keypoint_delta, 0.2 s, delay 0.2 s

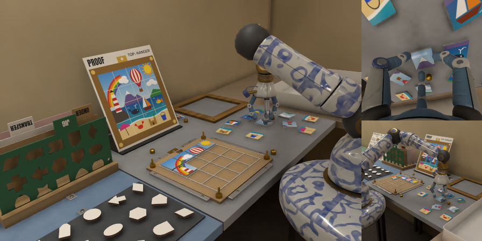R 301 472 1157, 0 100 0, 6 0 100, 52, tips 0 -34 147, 30 17 147, -30 17 147. Base. Camera 1321, -2 37 93, 100 6 0

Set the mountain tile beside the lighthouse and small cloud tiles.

R500508500500500500500500500t500500500i500500500m501500499 B500500500
